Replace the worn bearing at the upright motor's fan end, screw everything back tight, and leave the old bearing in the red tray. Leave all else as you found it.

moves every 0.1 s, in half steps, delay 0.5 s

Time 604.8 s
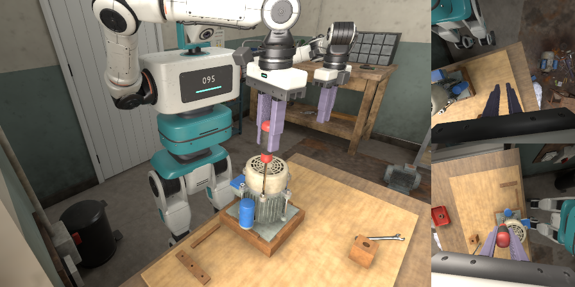C529 R529568374500600500449500586028e456498388 L590585442500600500581500558018e605538512

R500500500500396500500
R502500501500396500500
R502498501500398500500e499514487
R502498501500398500500
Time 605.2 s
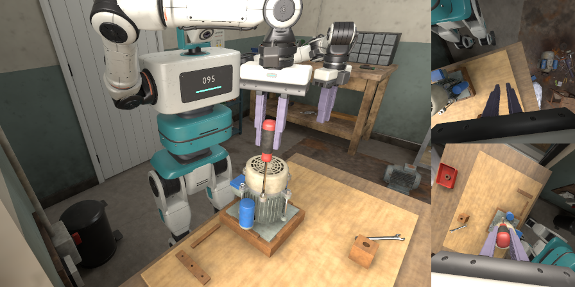C529 R530568374499600500404499527028e455503382 L590585442500600500581500558018e605538512

R500500503500396500500
R499502502500396500500
R500500500502398501500
R500500500502398501500e503514492
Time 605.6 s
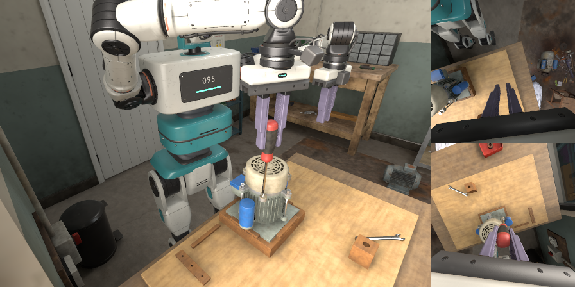C529 R530568374500600500413499450028e455507378 L590585442500600500581500558018e605538512

R500500503500396500500
R499498502500396500500
R499500502500396500500
R500500500502396501500
